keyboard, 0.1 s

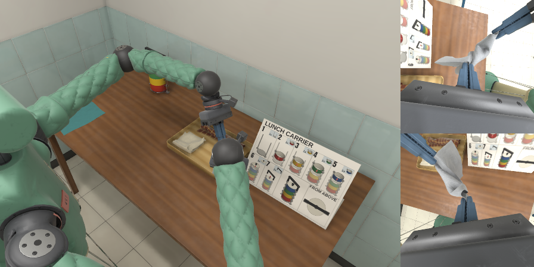R 94 796 690, 11 86 49, 95 5 -30, 2. L 74 786 817, 25 85 -47, -76 -13 -63, 2. Base. Camera 1931, 0 68 74, 100 1 0

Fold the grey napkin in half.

R> r1 s1 k1 e1 j1 z2 L> f2 s1 e1 l1 z2
